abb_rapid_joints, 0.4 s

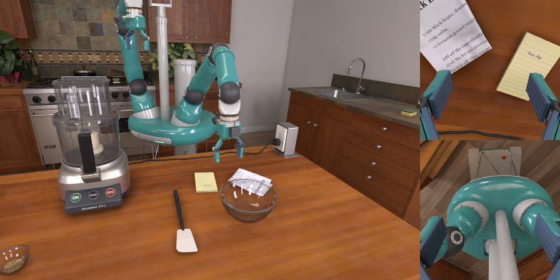R joints -58 24 63 -11 110 55, 301 41 452, 0 0 -100, 0 -100 0, 96. L joints 37 29 78 -20 59 23, 445 558 107, 2 5 -100, 79 -62 -1, 83. Torso joints 587. Camera 1192 840 493, -84 -40 -37, -44 90 3
T_ROB_R: MoveAbsJ [-57.6,23.6,63.0,-11.3,110.2,55.3], vmax, fine, tool0;
T_ROB_R: g_MoveTo 96.0;
T_ROB_L: MoveAbsJ [37.4,29.5,78.1,-20.3,58.6,22.9], vmax, fine, tool0;
T_ROB_L: g_MoveTo 83.0;
Set_torso [587.4];

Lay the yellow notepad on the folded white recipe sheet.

T_ROB_L: MoveAbsJ [30.8,29.2,83.5,-21.7,53.9,15.9], vmax, fine, tool0;
T_ROB_L: g_MoveTo 96.0;
